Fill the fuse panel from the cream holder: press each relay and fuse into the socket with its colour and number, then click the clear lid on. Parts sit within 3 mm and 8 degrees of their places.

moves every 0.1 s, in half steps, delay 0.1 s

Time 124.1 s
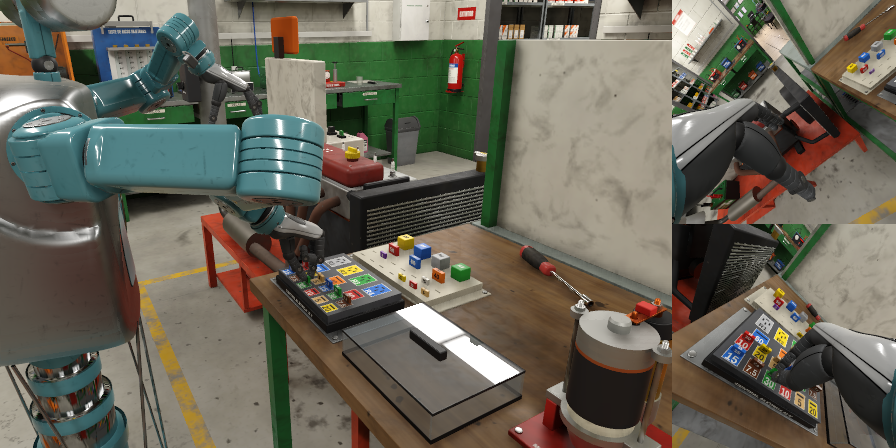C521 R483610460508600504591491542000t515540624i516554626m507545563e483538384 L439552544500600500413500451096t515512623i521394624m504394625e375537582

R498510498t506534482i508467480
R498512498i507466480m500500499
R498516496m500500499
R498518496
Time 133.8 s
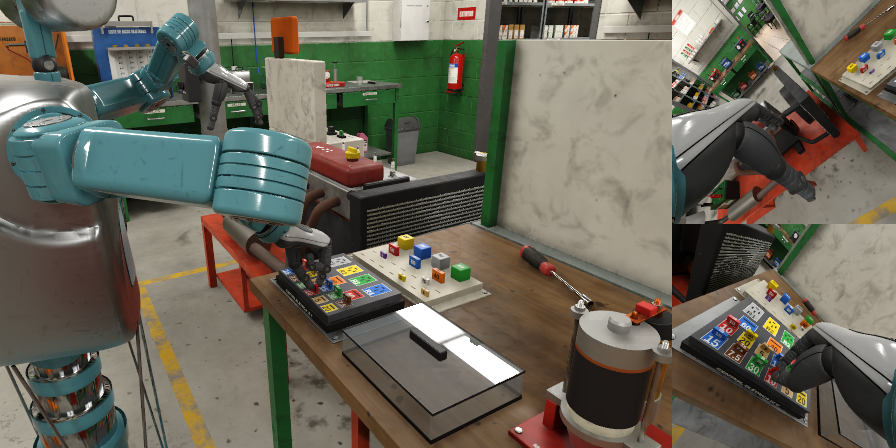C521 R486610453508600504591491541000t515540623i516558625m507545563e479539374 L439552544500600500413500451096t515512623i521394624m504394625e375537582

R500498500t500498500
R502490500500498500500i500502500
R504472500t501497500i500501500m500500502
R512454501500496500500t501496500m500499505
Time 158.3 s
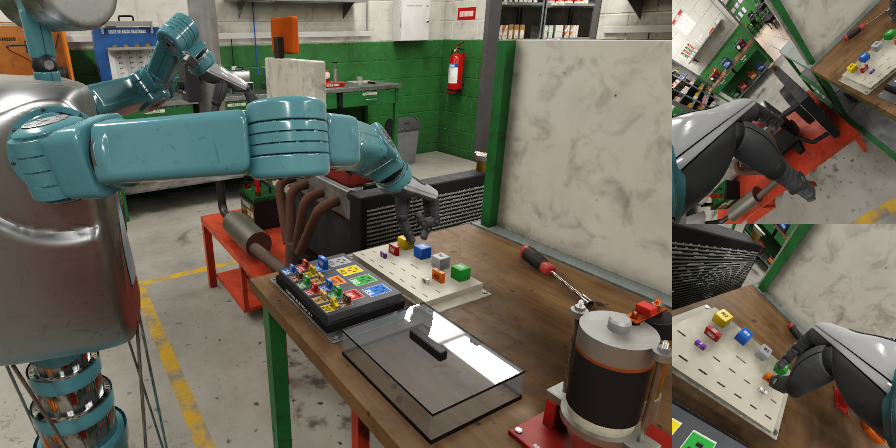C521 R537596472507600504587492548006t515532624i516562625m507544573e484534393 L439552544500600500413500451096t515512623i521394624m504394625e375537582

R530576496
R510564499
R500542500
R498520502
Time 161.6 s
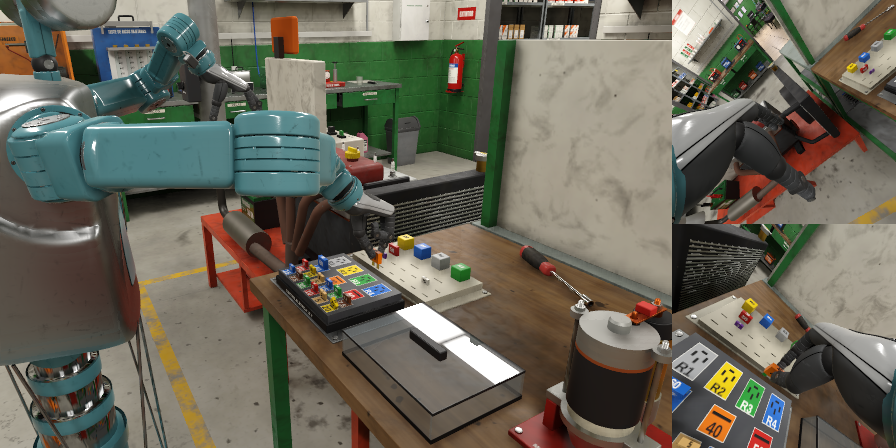C521 R513601466508600504589491545000t515538624i516557625m507545562e482535382 L439552544500600500413500451096t515512623i521394624m504394625e375537582

R415512490
R448520494498502502500
R480526497
R496524500
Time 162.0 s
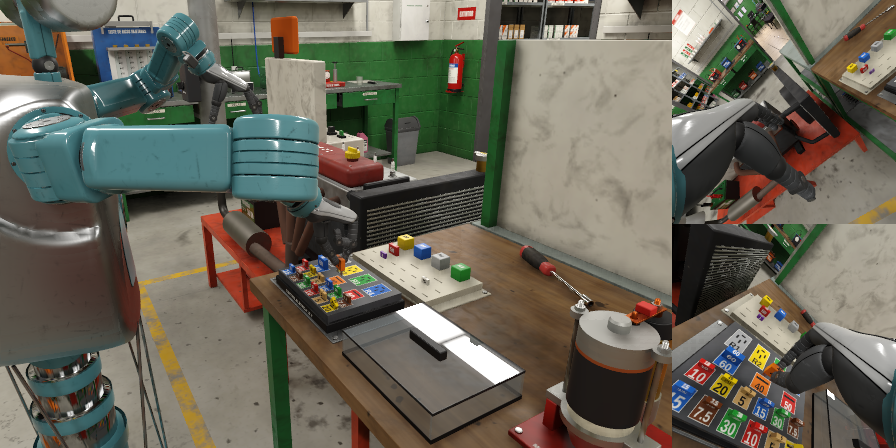C521 R498604464508600504590491543000t515538624i516557625m507545562e482536381 L439552544500600500413500451096t515512623i521394624m504394625e375537582

R500518500500500500500
R502512500
R502510500
R500510500t501514496
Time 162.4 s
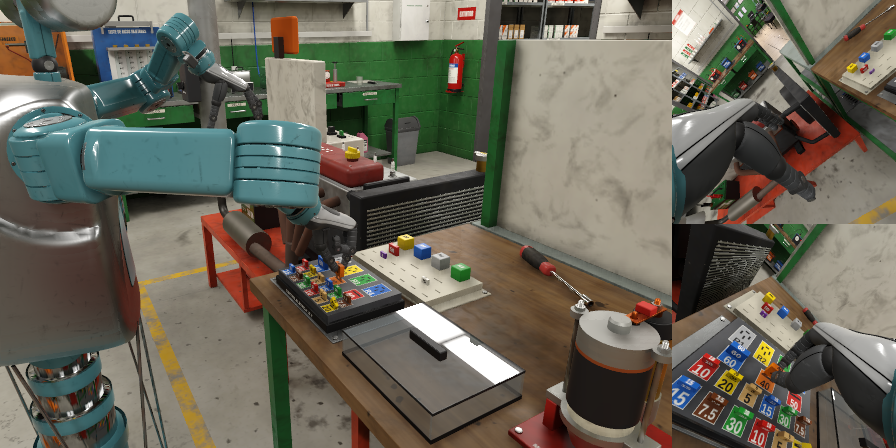C521 R498607464508600504590491543000t516539623i516557625m507545562e482538382 L439552544500600500413500451096t515512623i521394624m504394625e375537582

R500510498
hold
hold
Rt503517493i504482492m500500501
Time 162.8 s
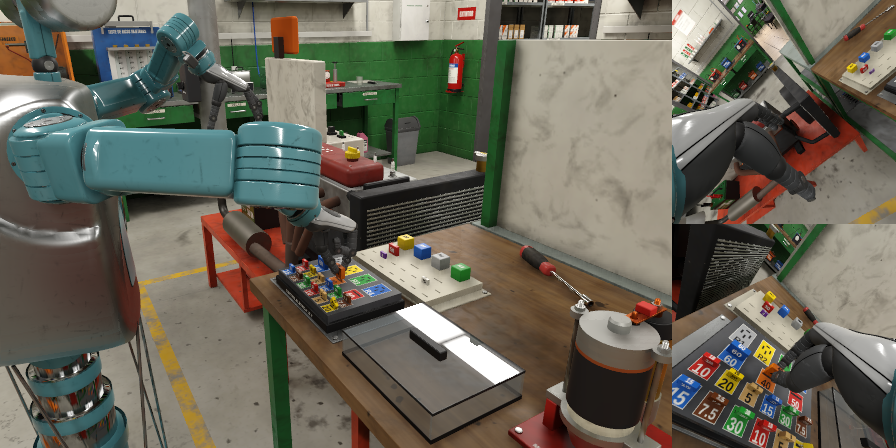C521 R498608464508600504590491543000t515539624i516557625m507545562e482538382 L439552544500600500413500451096t515512623i521394624m504394625e375537582

Rt505527487i506472486
R500510498t505531484i506469482
R500516498i504468482
R500520498
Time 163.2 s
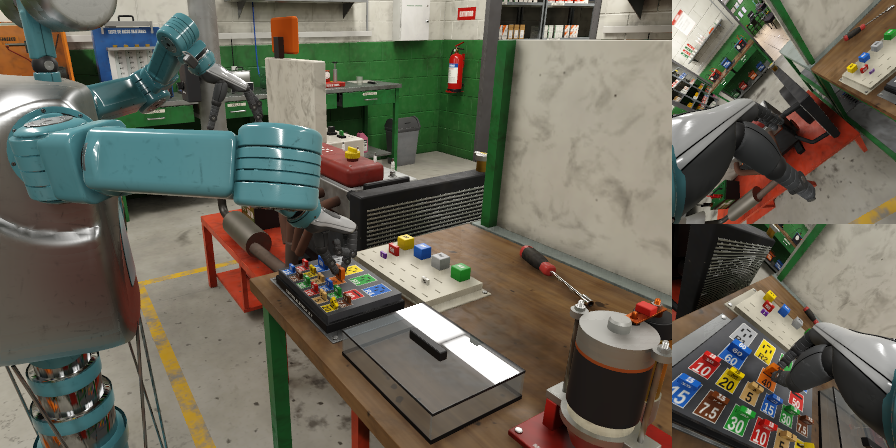C521 R498608464508600504590491543000t515540624i516557625m507545563e482539382 L439552544500600500413500451096t515512623i521394624m504394625e375537582

R498522496
R498528494
R499528492
Rt504531484i506469483
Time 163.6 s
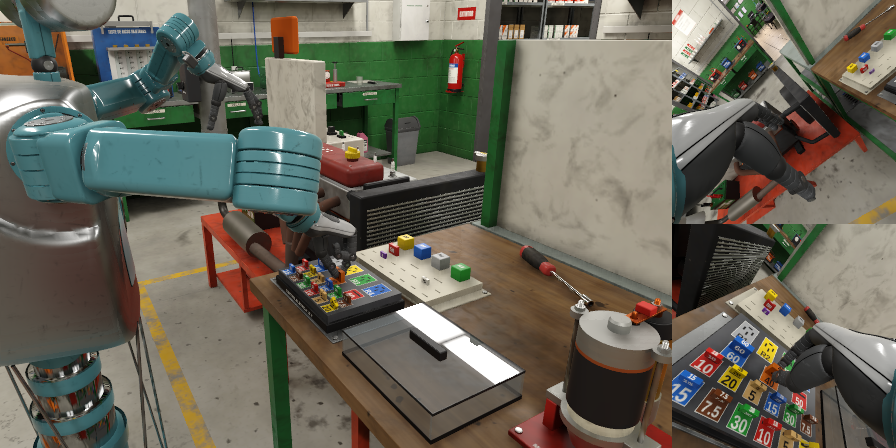C521 R498610464509599505590490543000t515540623i516557625m507545563e482540382 L438552544500600500413500451096t515512623i521394624m504394625e375537582

hold
hold
R500512496t502516493i503483493
R500502500t501500500i500499500
R500500500t500499500i500501500
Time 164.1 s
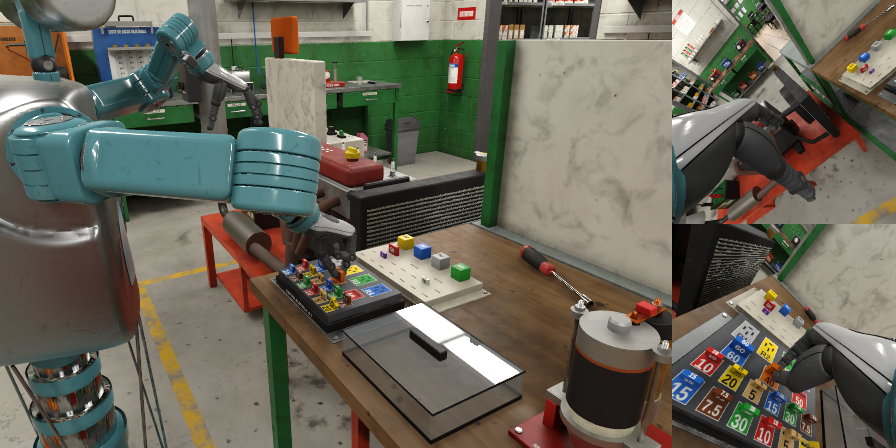C521 R498610464509600505590490543000t515540623i517557625m507545563e482540382 L438552544500600500413500451096t515512623i521394624m504394625e375537582

Rt500499500i499501500
Rt500499500i500501500
R500500500t500498500i500502500
R500496500t500497499i500503499
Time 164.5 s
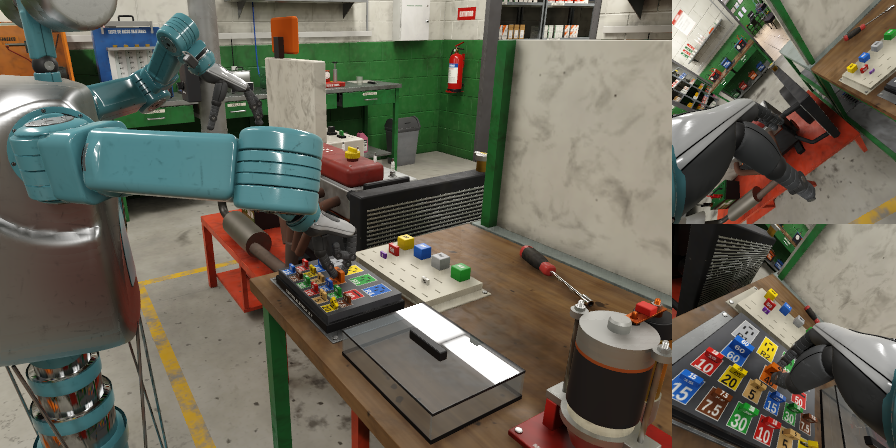C521 R498610463508600504590491543000t515537624i516560626m507545563e482540382 L439552544500600500413500451096t515512623i521394624m504394625e375537582

R500490500500498500500t500498500i499502499
R502472502t500497500i499501500m500500502
R507452509500498500500t500497501m500501504
R524442530500496500500t500497501m500500505
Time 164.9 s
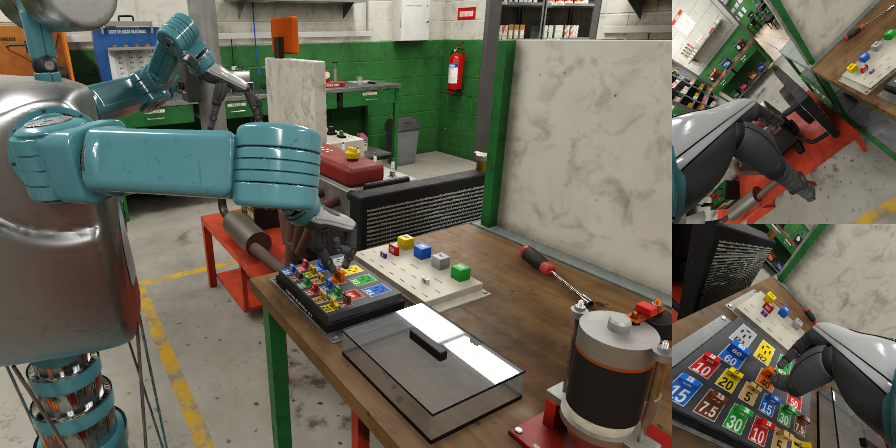C521 R498606464508600504590491544004t515534623i516562625m507545564e482538381 L439552544500600500413500451096t515512623i521394624m504394625e375537582

R540448551m500497506e509466539
R553466568500496500500m499497505e514476561
R561486575m499499504e513486567
R562496579500498500500m500501503
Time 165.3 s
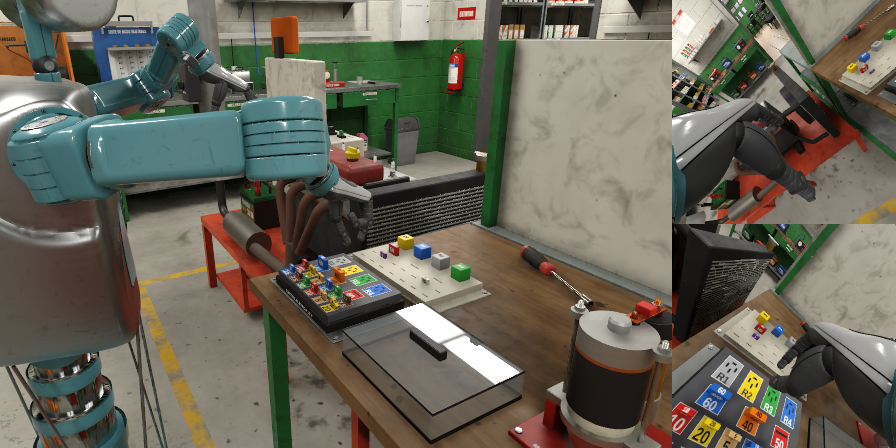C521 R507597475507600504588492546006t515532624i516562625m506542571e484532389 L439553544500600500413500451096t515512623i521394624m504394625e375537582

R560500579502496500500m500500502
R560506579m500501502
R561512577500498498500
R555530568500498498500
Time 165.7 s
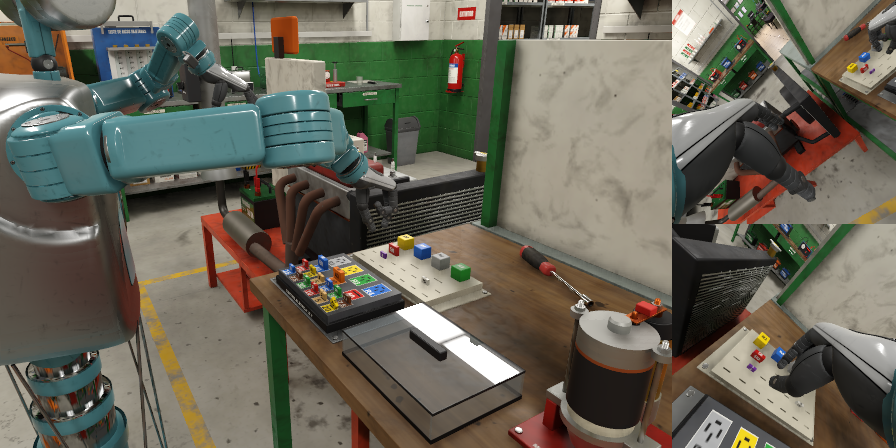C521 R521597492507600504588492548006t515532624i516562625m506543574e485533405 L439552544500600500413500451096t515512623i521394624m504394625e375537582

R546552558
R529566536500498498500
R513568515
R504554502
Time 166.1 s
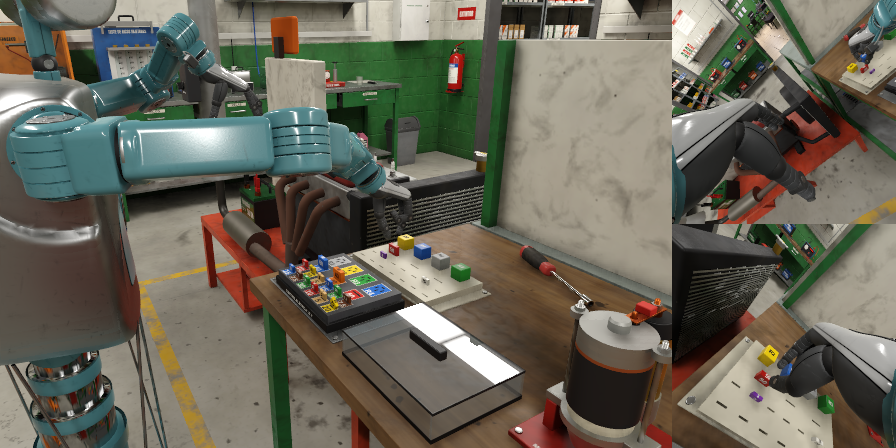C521 R529607503507600504587492549006t515532624i516562625m506544574e484540420 L439552544500600500413500451096t515512623i521394624m504394625e375537582

R502534500
R500518500
hold
hold
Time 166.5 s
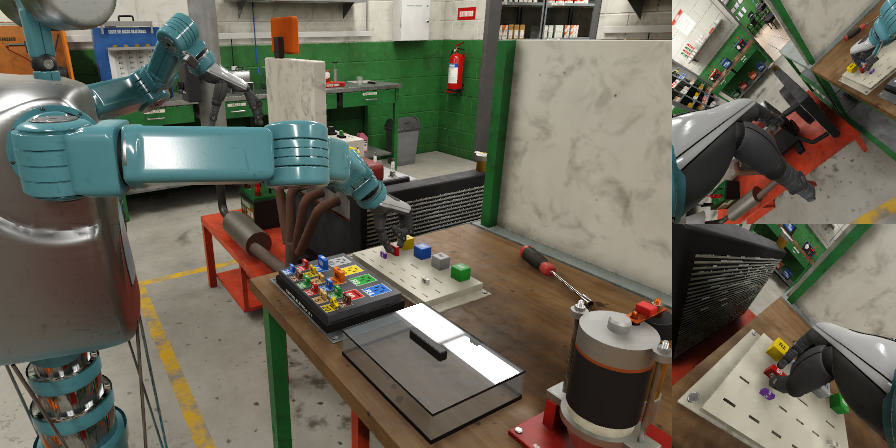C521 R529614503507600504587492549006t515532624i516562625m506544574e484545422 L439552544500600500413500451096t515512623i521394624m504394625e375537582

hold
Rt500505500i500495500
hold
Rt500505500i500495500
Rt501505500i501495500
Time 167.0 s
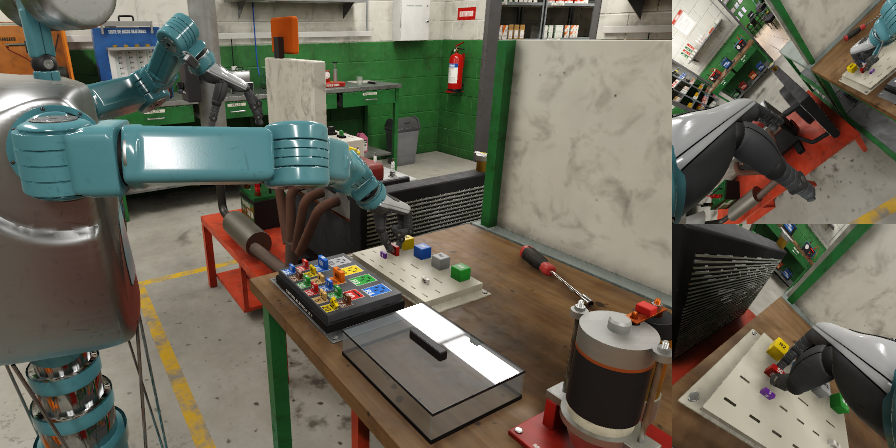C521 R529614503508600504587491549001t515535625i516558626m506544574e484545422 L439552544500600500413500451096t515512623i521394624m504394625e375537582

Rt501503499i501497499
Rt501508497i501491497m500500498
Rt501514494i502486494m500500497
Rt501515494i502485494m500500497
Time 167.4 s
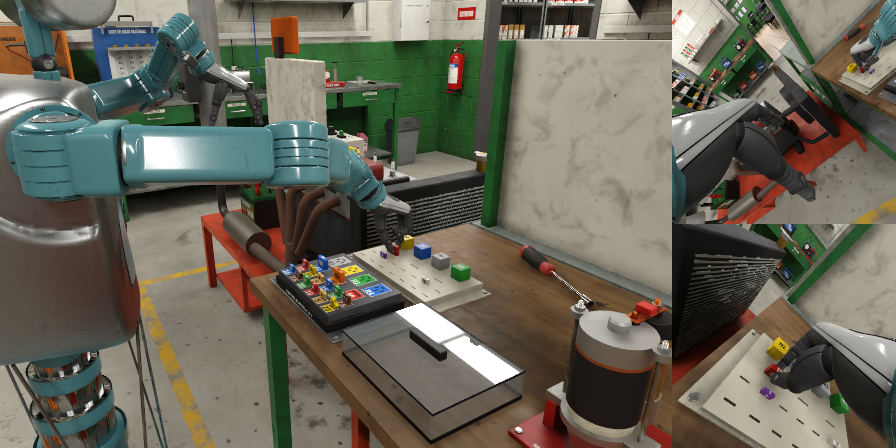C521 R529614503508600504587491549000t515537624i516556625m506544573e484545422 L439552544500600500413500451096t515512623i521394624m504394625e375537582

Rt502515495i503485494m500500497
Rm500500497
R500496500m500500497
R500490500m500500497
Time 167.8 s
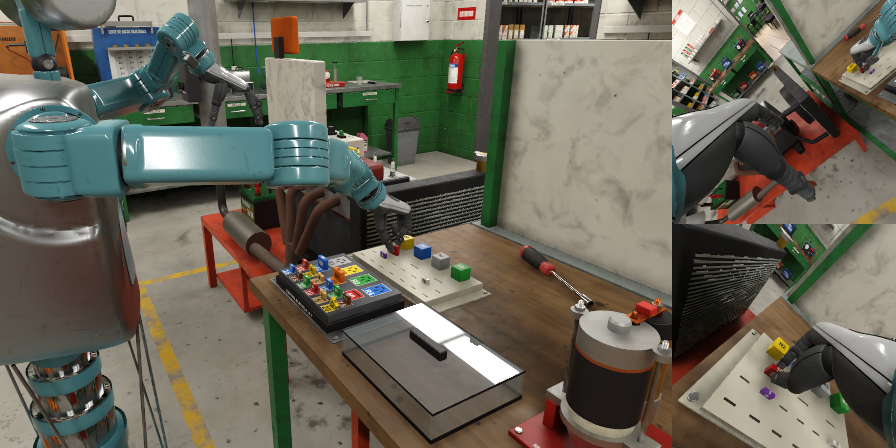C521 R529614503508600504587491549000t515538624i517556625m506544569e484545422 L439552544500600500413500451096t515512623i521394624m504394625e375537582

R502482500
R500476500m500500497
R496466494
R491454481m500500497
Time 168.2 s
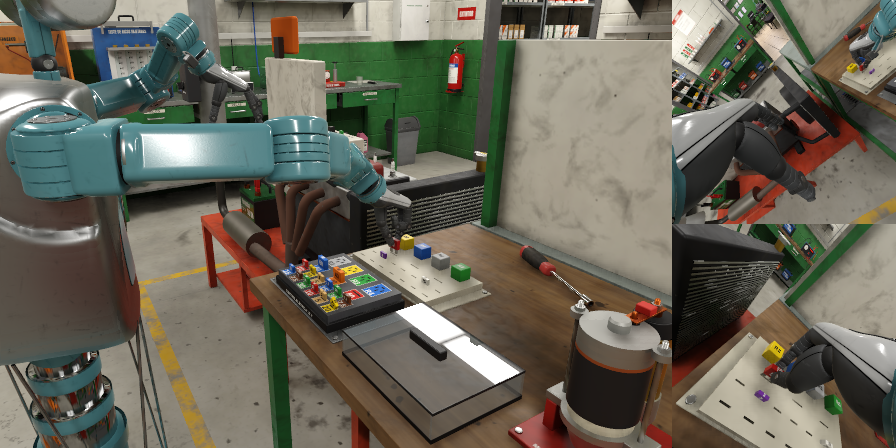C521 R529610503508600504587491549000t515538624i517556625m506544567e484543422 L439552544500600500413500451096t515512623i521394624m504394625e375537582

R483454457500502500500
R469468428
R461486407500504502500m500501498
R457496403500504502500
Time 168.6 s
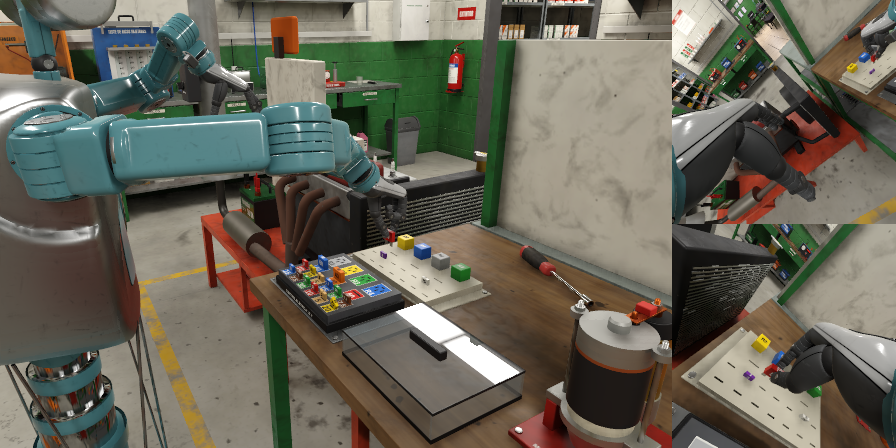C521 R524601491508600504587491548000t515538624i517556625m506544564e486537410 L439552544500600500413500451096t515512623i521394624m504394625e375537582

R457500403500504500500
R457500401e485494407
R457502401500504502500e477494404
R457502401
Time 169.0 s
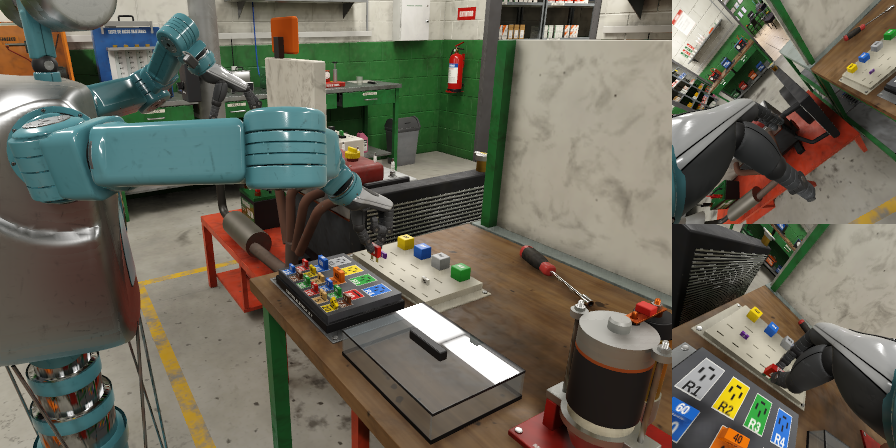C521 R515601470509600504588490546000t515538624i517556625m506545562e484535389 L439553544500600500413500451096t515512623i521394624m504394625e375537582

R461504409498504502500
R464512419
R476516444
R490524473
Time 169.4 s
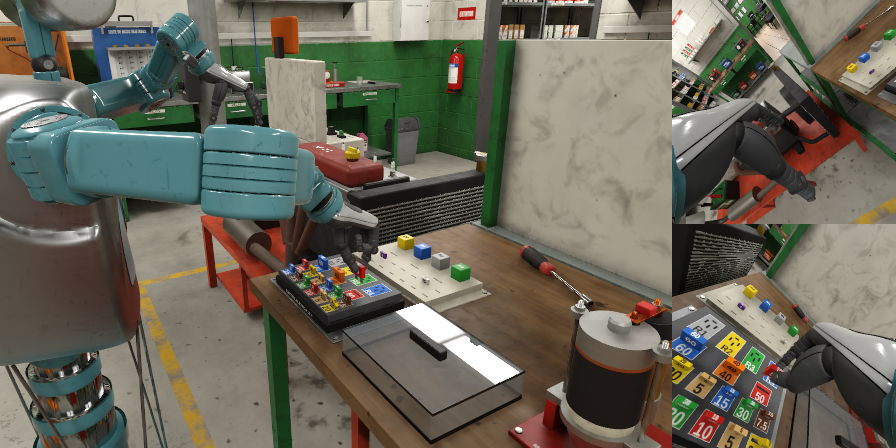C521 R507602452508600504590491543000t515538624i517556625m506545562e477537370 L439552544500600500413500451096t515512623i521394624m504394625e375537582

R496526494
R500520500500502500500
R500514500
R502510500
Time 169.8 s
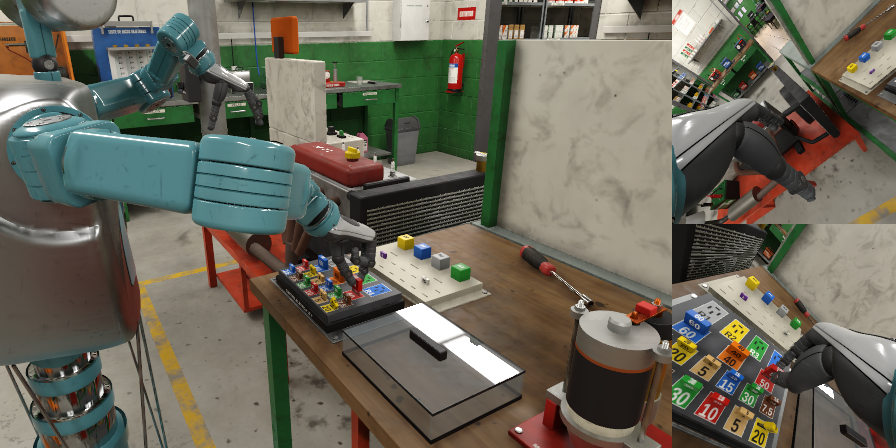C521 R506607450508600504590491543000t515538624i517556625m506545562e475539367 L439552544500600500413500451096t515512623i521394624m504394625e375537582

R500508502
hold
hold
hold
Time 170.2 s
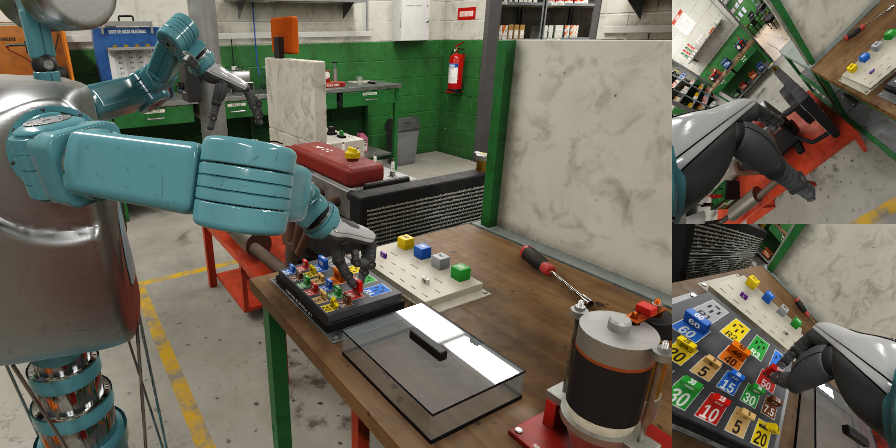C521 R506608450508600504590491543000t515538624i517556625m506545562e476539367 L439552544500600500413500451096t515512623i521394624m504394625e375537582

Rt504523490i503477489m500500501
R500506500t505532484i505469483
R500512498
R500516498i505468482
R500518496i506468482
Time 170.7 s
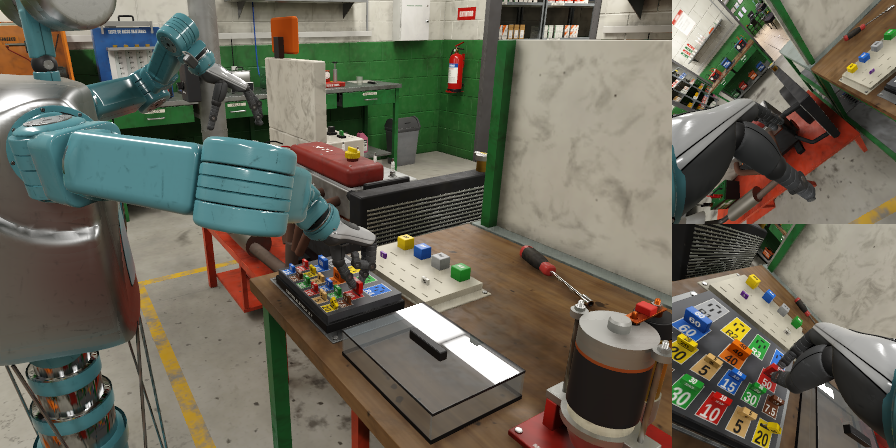C521 R506609450508600504590491543000t515539624i517556625m506545563e476540368 L439552544500600500413500451096t515512623i521394624m504394625e375537582

R498522496
R498526494
R496526494
R499526492
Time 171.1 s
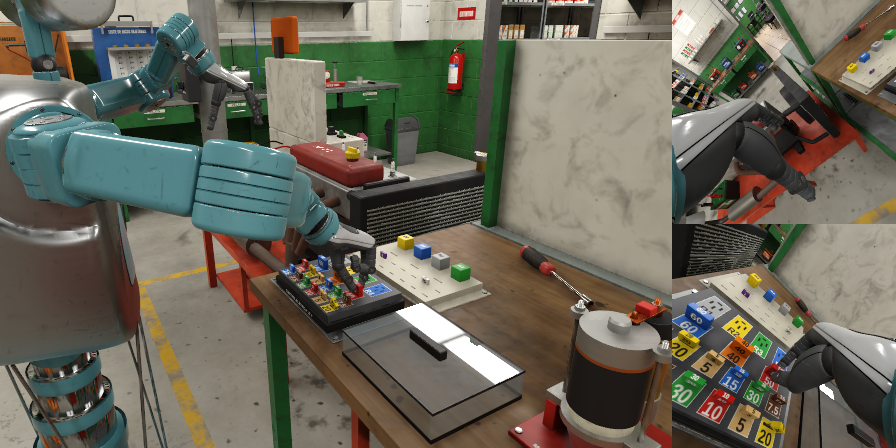C521 R506610450509600504590490543000t515539624i516556625m506545563e476541367 L439552544500600500413500451096t515512623i521394624m504394625e375537582

hold
hold
R500512496t502516494i503483493
R500500498t499500500i500499500
R500500500t500499500i500501500
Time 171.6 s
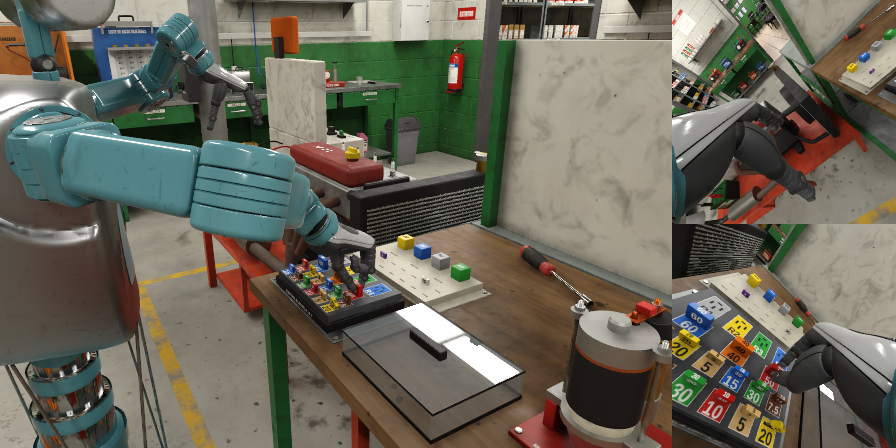C521 R506610450509599505590490543000t515539623i516556625m506545563e475541367 L438552544500600500413500451096t515512623i521394624m504394625e375537582

Rt500499500i499501500
R500500500t500499499i499501499
Rt500498499i499502499
R500496500t500496500i500503500
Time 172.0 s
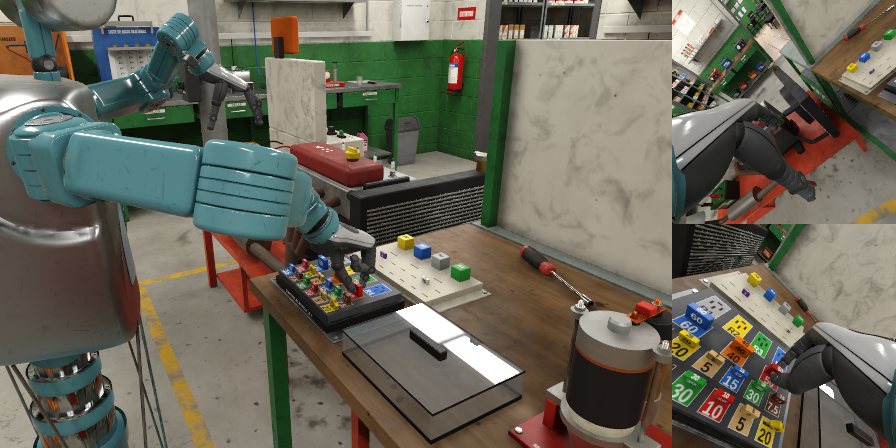C521 R506610450508600504590491543000t515537624i516559626m506545563e476540368 L439552544500600500413500451096t515512623i521394624m504394625e375537582

R500492500t500497500i500503500
R500490500i500501500m500500502
R500488498t500498501m500497504
R499480492506498502500i499500500m500499504
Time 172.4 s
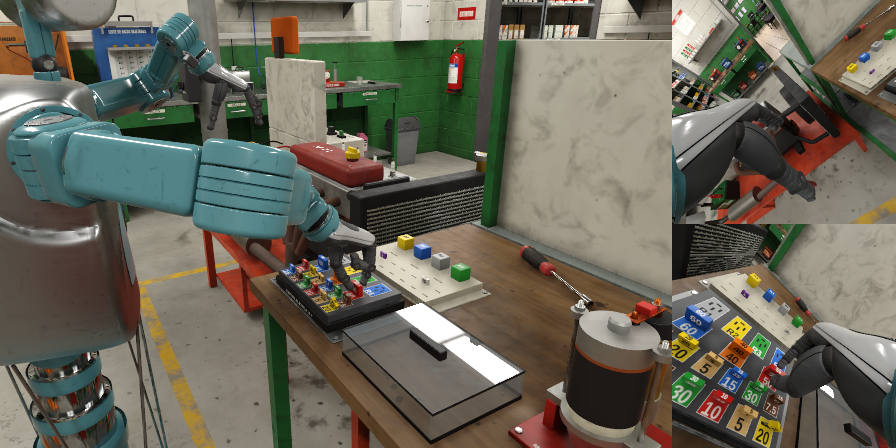C521 R506609450508600504590491543005t515534623i516562625m506545563e475540367 L439552544500600500413500451096t515512623i521394624m504394625e375537582

R497472486512498505500m500499507
R494472473515498509500
R491476463519498511500m500500505
R487486457523498512500
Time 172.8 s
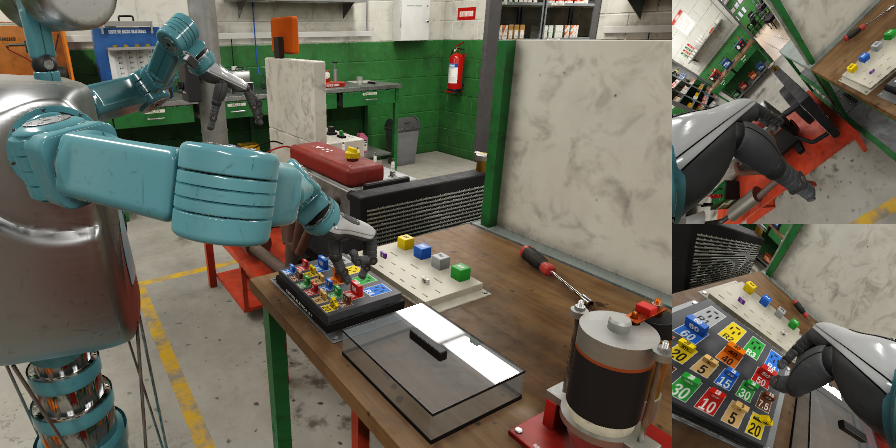C521 R505604448505599509590491543006t515532624i515562625m507543570e471539360 L439552544500600500413500451096t515512623i521394624m504394625e375537582

R485496457523498512500m500500502
R487504461523496514500
R489510465523496514500
R488514471523498512500
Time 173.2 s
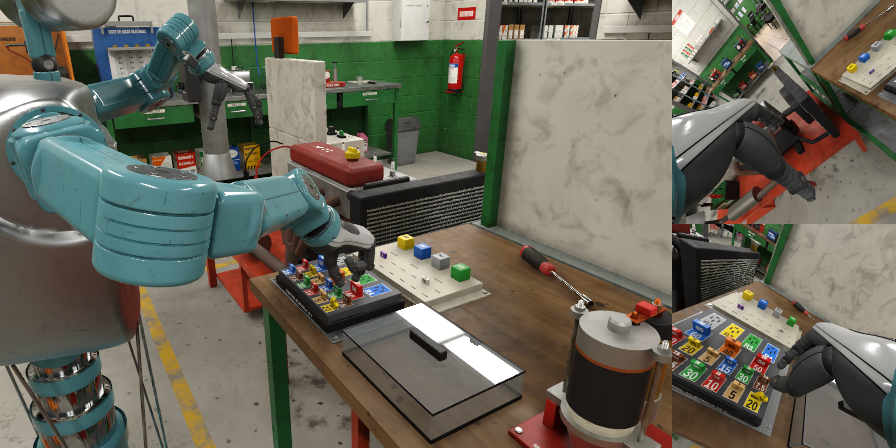C521 R502601439496597525590492544006t515532624i515562625m507543573e458542347 L439552544500600500413500451096t515512623i521394624m504394625e375537582

R490514477523498512500
R491516483521496512500
R493518489521496512500
R492516493523498514500
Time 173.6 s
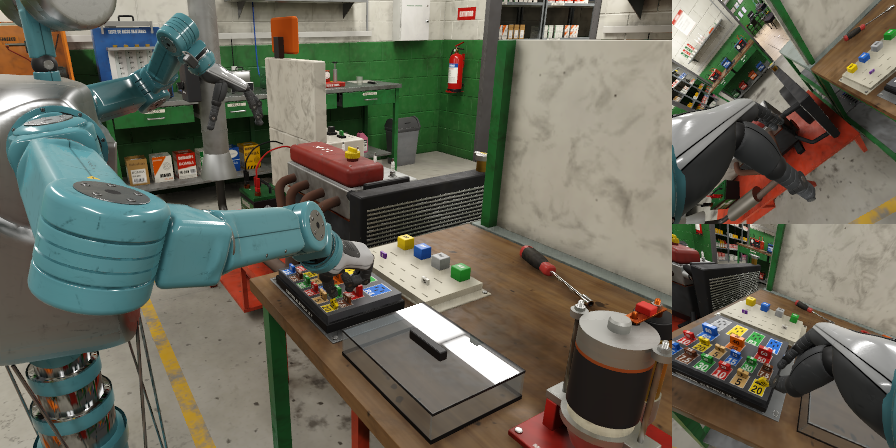C521 R499604434486589543589493545006t515532624i515562625m507543574e450543341 L439552544500600500413500451096t515512623i521394624m504394625e375537582

R496512498521498512500
R500510500514500507500
R500506502
hold
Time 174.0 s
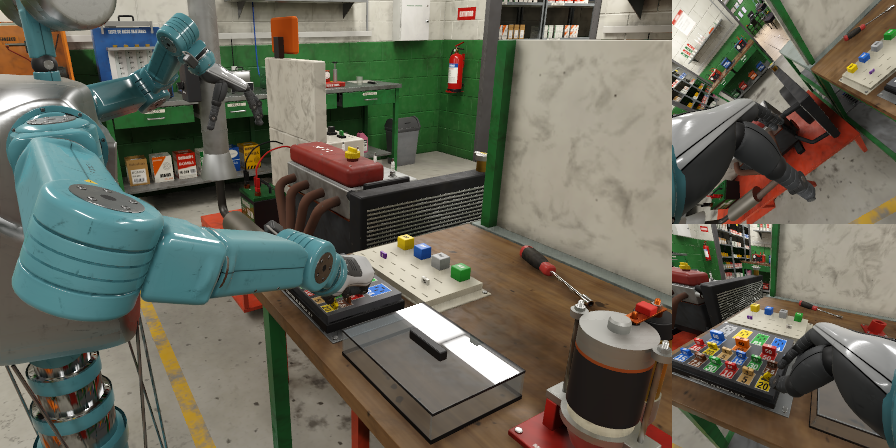C521 R498607434479581555589493545006t515532624i515562625m507543574e449544341 L439552544500600500413500451096t515512623i521394624m504394625e375537582

hold
hold
hold
R496508506
R493514510
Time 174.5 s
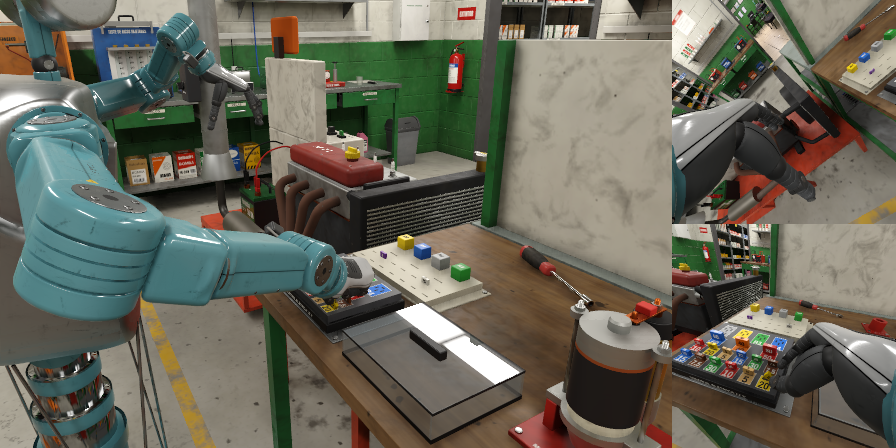C521 R498607434479581555589493544006t515532624i515562625m507543574e449544341 L439552544500600500413500451096t515512623i521394624m504394625e375537582

R493514508
R496510506
R496508506
R498506504
